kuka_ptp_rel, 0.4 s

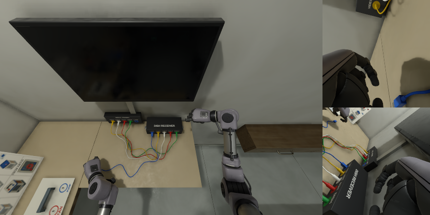R joints 24 15 101 66 -92 -68, 558 -189 197, 31 27 -91, 8 95 30, 10, tips 16 29 108, 22 64 109, 5 43 74, -11 40 66, -27 38 60. L joints -29 6 110 -55 -52 32, 313 425 55, 0 67 -75, -96 -22 -19, 10, tips 15 -29 109, 22 -64 110, 5 -43 74, -11 -40 66, -27 -37 59. Torso joints 466. Base. Head 0 55. Camera 232 0 809, 57 0 -82, 0 -100 0

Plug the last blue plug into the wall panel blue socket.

R: GRIP(10.7)
L: PTP_REL {A1 -0.53, A2 0.37, A3 -1.86, A4 -1.33, A5 1.19, A6 2.68}
L: GRIP(10.2)
